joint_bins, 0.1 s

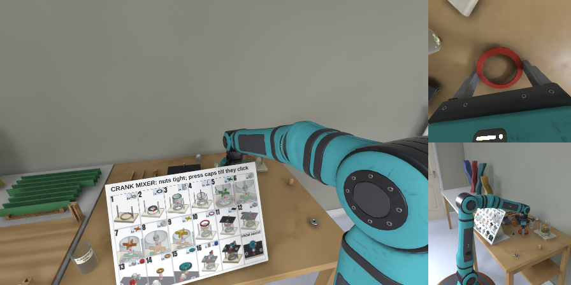R joints -21 3 112 0 65 -136, 615 217 820, 0 0 -100, -38 -93 0, 94. Base. Camera -66 252 1393, 88 6 -47, 7 -100 -1

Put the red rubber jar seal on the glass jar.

128 127 125 128 132 128 199 128 128 128
